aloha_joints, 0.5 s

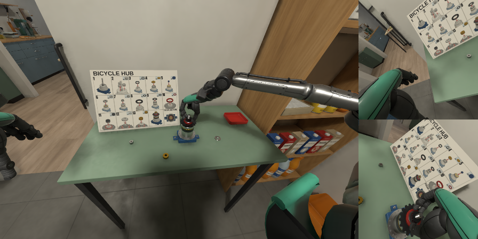R joints 133 75 -124 114 90 -51 14, 509 -269 130, -1 0 -100, 90 43 -1, 26, tips 15 26 124, 24 68 125, 6 68 125, -10 41 64, -22 40 58. L joints 59 59 -30 132 59 -101 51, 450 213 195, 0 0 -100, -100 0 0, 96, tips 15 12 123, 21 -106 124, 4 -106 125, -13 -107 122, -28 -104 102. Torso joints 232. Base. Camera 143 -37 447, 71 -36 -61, -41 -91 6
[1.037, 1.021, -0.523, 2.296, 1.025, -1.764, 0.883, 1.00, 0.015, 0.012, 0.123, 0.021, -0.106, 0.124, 0.004, -0.106, 0.125, -0.013, -0.107, 0.122, -0.028, -0.104, 0.102, 2.316, 1.306, -2.166, 1.984, 1.572, -0.882, 0.236, 0.27, 0.015, 0.026, 0.124, 0.024, 0.068, 0.125, 0.006, 0.068, 0.125, -0.010, 0.041, 0.064, -0.022, 0.040, 0.058, 0.232, 0.000, 0.000, 0.000]

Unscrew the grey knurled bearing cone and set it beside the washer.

[1.032, 1.022, -0.524, 2.295, 1.022, -1.761, 0.883, 1.00, 0.015, 0.012, 0.123, 0.021, -0.106, 0.124, 0.004, -0.106, 0.125, -0.013, -0.107, 0.122, -0.028, -0.104, 0.102, 2.181, 1.085, -2.025, 2.075, 1.096, -1.435, 1.603, 0.27, 0.015, 0.027, 0.124, 0.024, 0.067, 0.125, 0.006, 0.068, 0.125, -0.010, 0.041, 0.065, -0.022, 0.039, 0.060, 0.233, 0.000, 0.000, 0.000]
